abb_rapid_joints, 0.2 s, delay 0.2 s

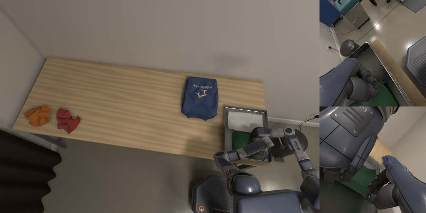R joints 31 37 -56 54 91 -74 -94, 496 -58 41, 0 36 -93, -1 93 36, 0, tips 15 37 125, 21 53 126, 4 51 126, -12 47 122, -28 49 109. L joints 0 34 -61 77 38 -82 -31, 371 -66 38, -1 36 -93, 0 93 36, 1, tips 15 -35 126, 21 -51 126, 4 -50 126, -13 -48 122, -27 -49 109. Torso joints 681. Base. Camera -10 574 1460, 42 8 -91, 16 -99 -1
T_ROB_R: MoveAbsJ [30.6,37.4,-56.1,53.9,90.6,-73.6,-93.6], vmax, fine, tool0;
T_ROB_R: g_MoveTo 0.2;
T_ROB_R: Set_thumb [14.7,36.8,124.8];
T_ROB_R: Set_index [20.9,52.8,125.7];
T_ROB_R: Set_middle [4.4,51.3,126.4];
T_ROB_R: Set_ring [-12.3,46.8,122.1];
T_ROB_R: Set_little [-28.0,49.4,109.5];
T_ROB_L: MoveAbsJ [-0.4,34.5,-61.0,77.5,38.0,-81.5,-30.6], vmax, fine, tool0;
T_ROB_L: g_MoveTo 0.7;
T_ROB_L: Set_thumb [14.7,-34.7,125.9];
T_ROB_L: Set_index [21.1,-50.9,125.8];
T_ROB_L: Set_middle [4.5,-50.0,126.3];
T_ROB_L: Set_ring [-12.8,-48.3,121.8];
T_ROB_L: Set_little [-27.4,-48.9,109.1];
Set_torso [681.4];
Set_base [0.0,0.0,0.0];

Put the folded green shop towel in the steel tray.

T_ROB_R: MoveAbsJ [30.4,37.3,-55.1,50.7,91.8,-74.3,-97.1], vmax, fine, tool0;
T_ROB_R: g_MoveTo 0.0;
T_ROB_R: Set_thumb [15.8,51.2,120.1];
T_ROB_R: Set_index [20.3,46.3,123.4];
T_ROB_R: Set_middle [4.7,45.8,123.7];
T_ROB_R: Set_ring [-12.3,47.2,122.1];
T_ROB_R: Set_little [-27.9,49.8,109.5];
T_ROB_L: MoveAbsJ [-3.1,35.3,-60.9,74.2,37.9,-79.8,-29.9], vmax, fine, tool0;
T_ROB_L: g_MoveTo 0.0;
T_ROB_L: Set_thumb [16.2,-53.2,120.3];
T_ROB_L: Set_index [20.5,-44.6,122.8];
T_ROB_L: Set_middle [4.7,-44.2,123.3];
T_ROB_L: Set_ring [-12.1,-47.8,121.5];
T_ROB_L: Set_little [-27.2,-49.0,109.1];
Set_base [0.0,-0.2,0.0];
